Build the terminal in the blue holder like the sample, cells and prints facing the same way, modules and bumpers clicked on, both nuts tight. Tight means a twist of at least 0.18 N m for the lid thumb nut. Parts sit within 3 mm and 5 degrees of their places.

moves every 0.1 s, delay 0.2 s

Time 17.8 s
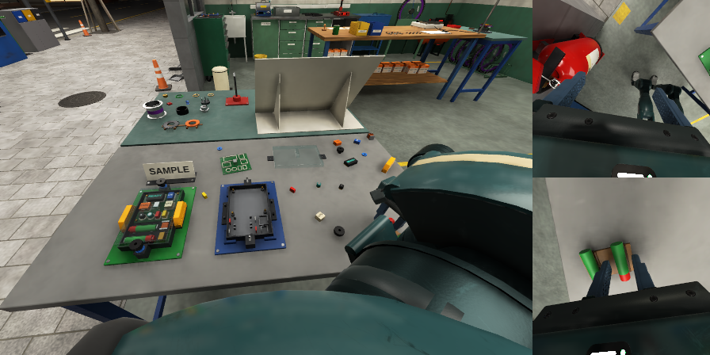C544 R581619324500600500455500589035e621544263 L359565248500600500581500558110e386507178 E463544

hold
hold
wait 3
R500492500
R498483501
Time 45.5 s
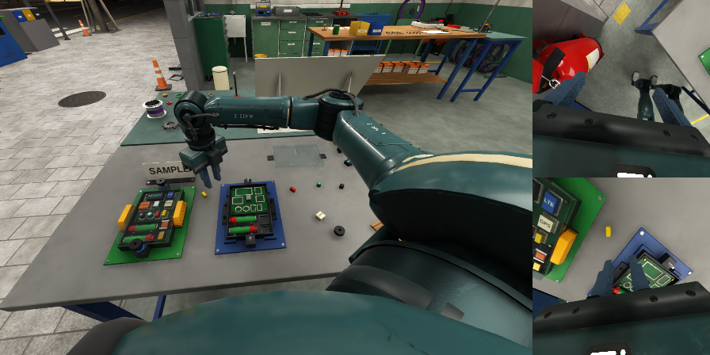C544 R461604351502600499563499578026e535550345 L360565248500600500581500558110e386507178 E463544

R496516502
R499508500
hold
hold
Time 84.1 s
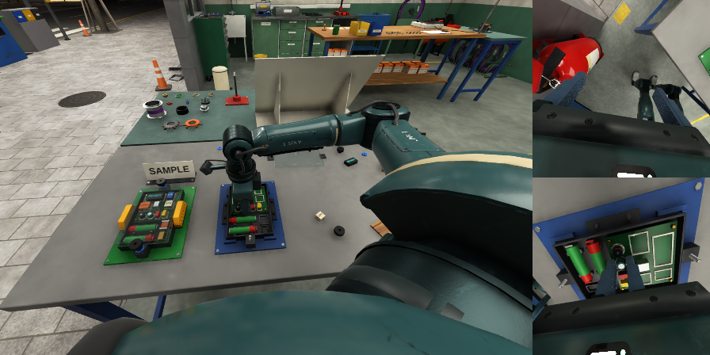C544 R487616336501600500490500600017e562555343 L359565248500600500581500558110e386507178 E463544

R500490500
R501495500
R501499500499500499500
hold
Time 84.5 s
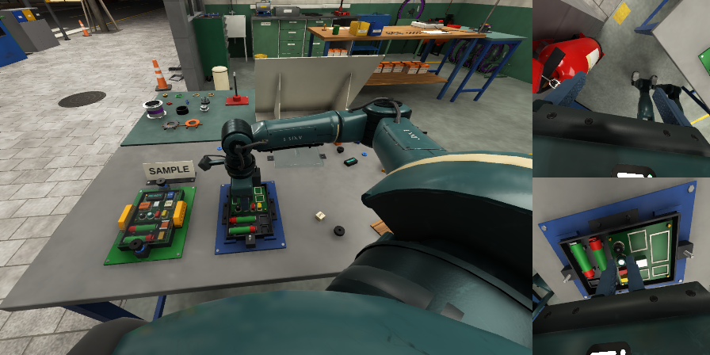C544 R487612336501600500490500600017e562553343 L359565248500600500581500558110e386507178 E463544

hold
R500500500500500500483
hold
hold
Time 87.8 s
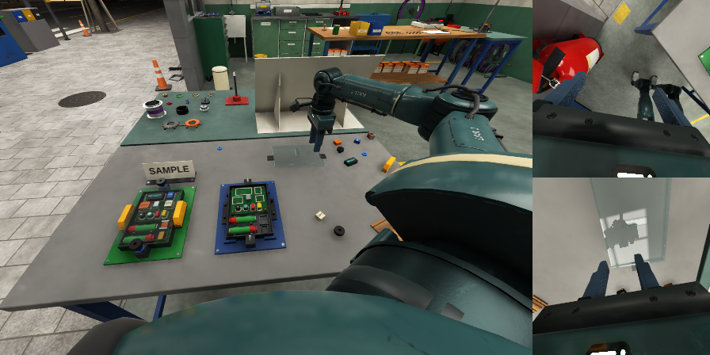C544 R546604397500600500488501599043e587546333 L359565248500600500581500558110e386507178 E463544

R522500525
R513500515
R505500507
R501500503
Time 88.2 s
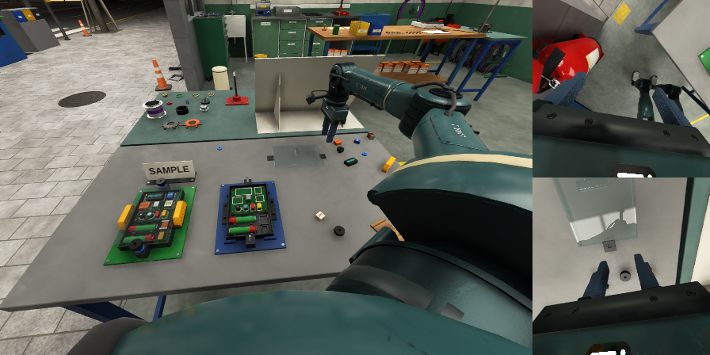C544 R559605410500600500488500599043e580546337 L359565248500600500581500558110e386507178 E463544

hold
hold
hold
B499497500
B498493500
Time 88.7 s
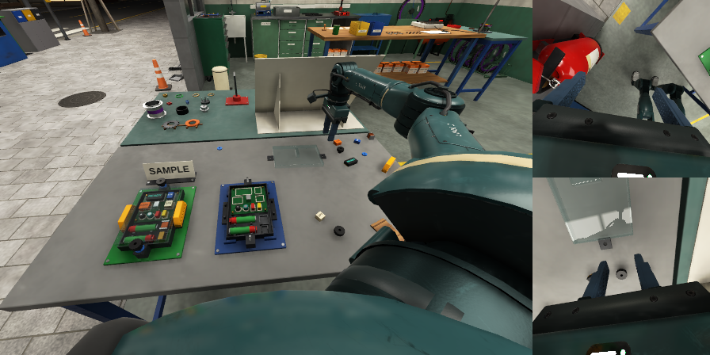C544 R559604412500600500487500599043e578546338 L359565248500600500581500558110e386507178 E463544

B497488499
B496483499
B495478499
B495474500
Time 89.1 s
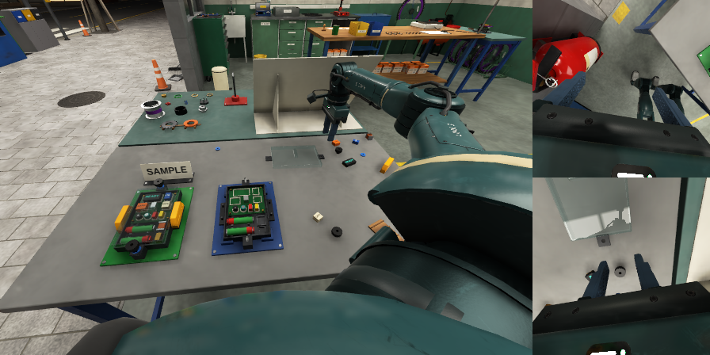C544 R559604412500600500487500599043e578546338 L360565248500600500581500558110e386507178 E463544

B494471499
B493468499
B492466499
B492464499
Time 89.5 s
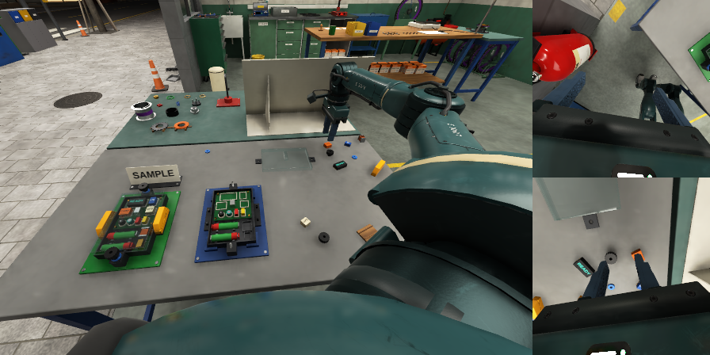C544 R559604412500600500487500599043e578546338 L360565248500600500581500558110e386507178 E463544

B492463499
B492463499
B492463499
B492464499
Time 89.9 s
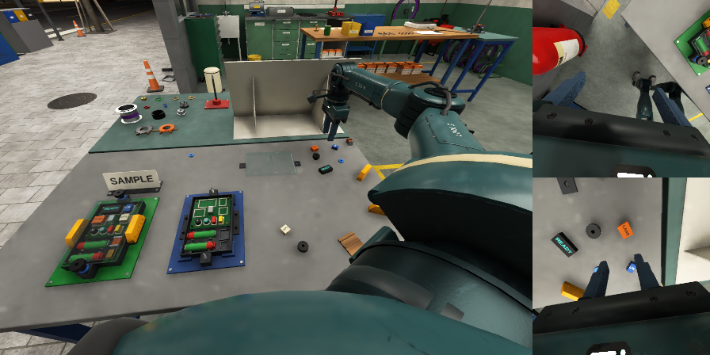C544 R559604412500600500487500599043e578546338 L359565248500600500581500558110e386507178 E463544

B492466499
B493468499
B494471499
B494474499
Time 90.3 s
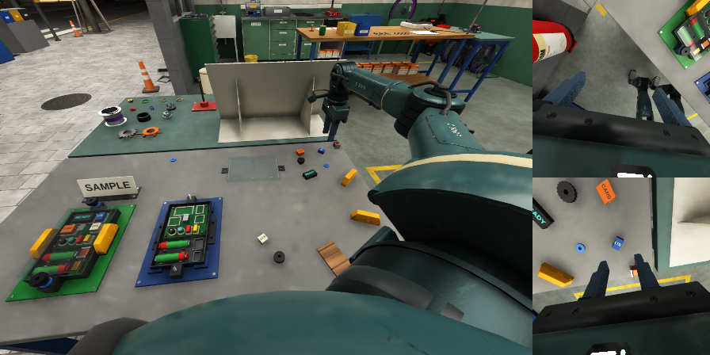C544 R559605412500600500487500599043e578546338 L359565248500600500581500558110e386507178 E463544

B495478499
B496483500
B497488500
B498492500
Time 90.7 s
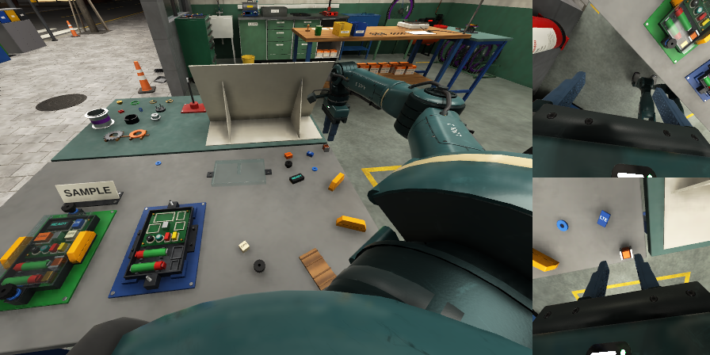C544 R559605412500600500487500599043e578546338 L359565248500600500581500558110e386507178 E463544

hold
hold
hold
hold
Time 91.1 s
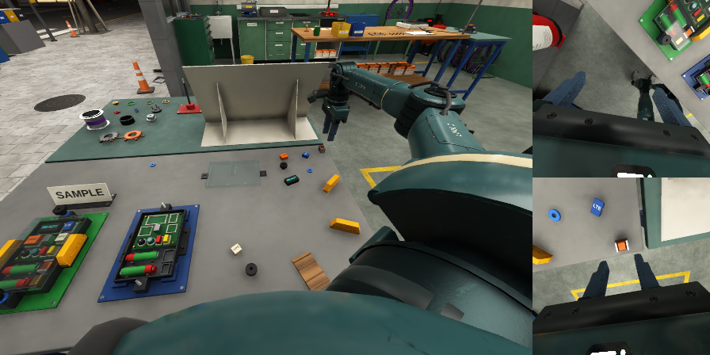C544 R559605412500600500487500599043e578546338 L359565248500600500581500558110e386507178 E463544

hold
R497503501
R494506502
R492512503499501499500
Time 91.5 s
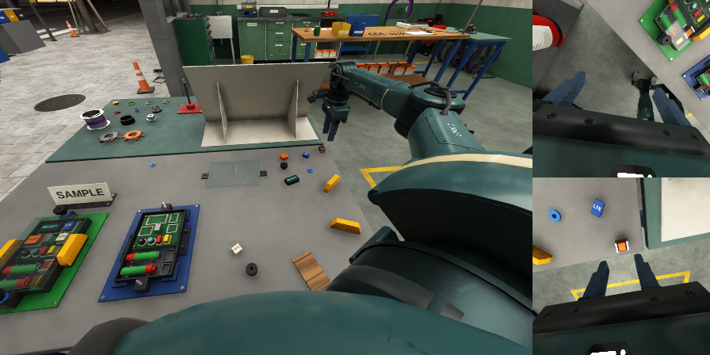C544 R559604412500600500487500599043e578546338 L359565248500600500581500558110e386507178 E463544

R493516503499502499500
R495515502
R499510501
hold
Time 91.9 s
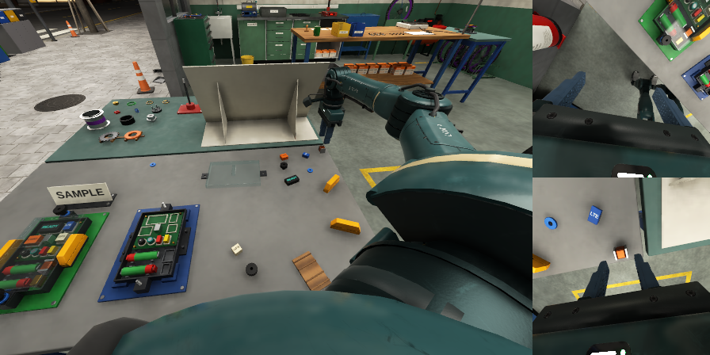C544 R557609413501600499489501599043e574548340 L359565248500600500581500558110e386507178 E463544

R500501500
hold
hold
hold
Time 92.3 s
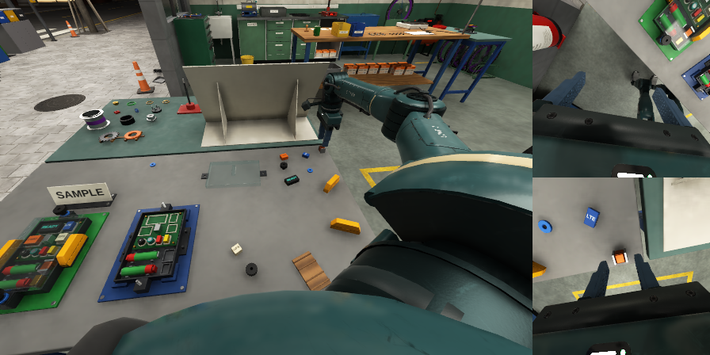C544 R556612413501600499489501599043e573549340 L359565248500600500581500558110e386507178 E463544

hold
R499500500
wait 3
R501503499
R503507499
R503512499
R502515499
R500513500
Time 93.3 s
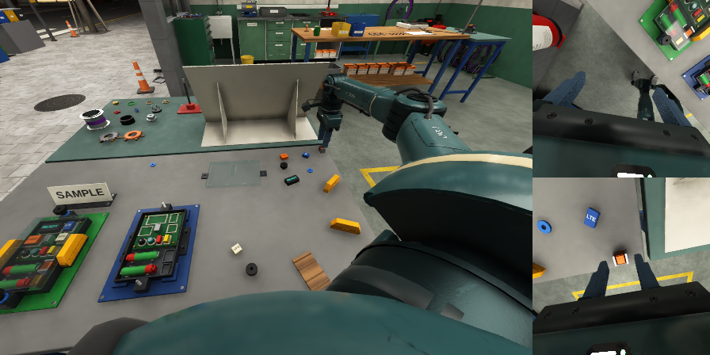C544 R557613413501600499489501599043e573549340 L359565248500600500581500558110e386507178 E463544

R500509500
hold
hold
R500500500500500500460
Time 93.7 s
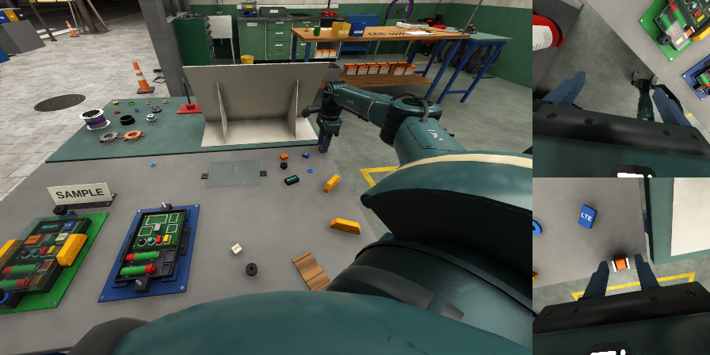C544 R557618412501600499489501599043e573551340 L359565248500600500581500558110e386507178 E463544

R500500500500500500460
R500500500500500500460
hold
hold
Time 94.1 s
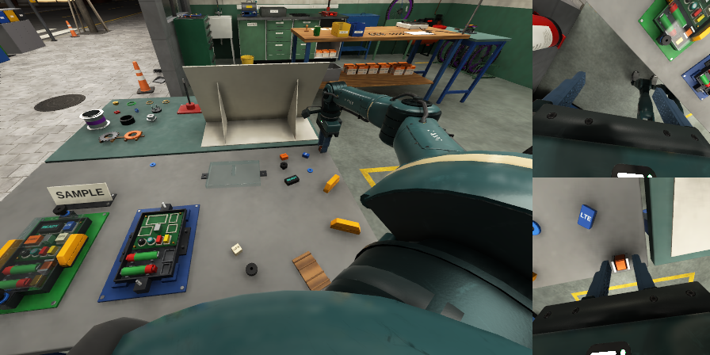C544 R557619412501600499489501599031e573552340 L359565248500600500581500558110e386507178 E463544

hold
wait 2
R501493500
R499484499
R492472492
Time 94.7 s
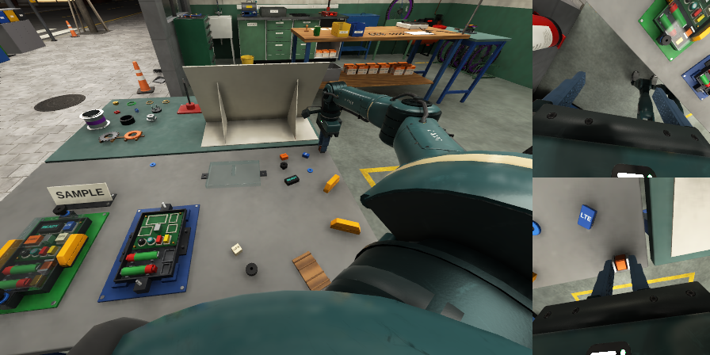C544 R557618412501600499489501599025e573552340 L359565248500600500581500558110e386507178 E463544

R483467483
R471473473
R460484464
R455493458
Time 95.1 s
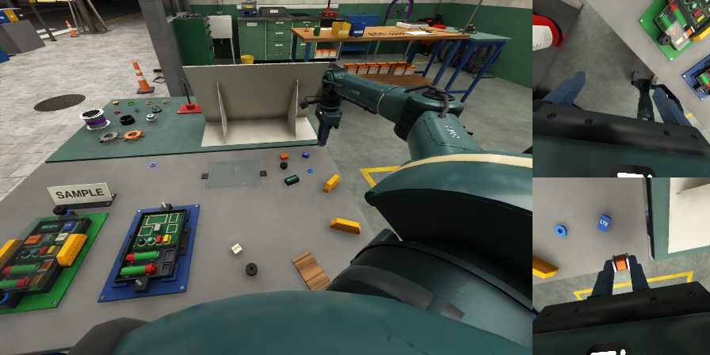C544 R552607408501600500489500599025e578548338 L359565248500600500581500558110e386507178 E463544

R455498456
R455500457
R454501457
R454501458
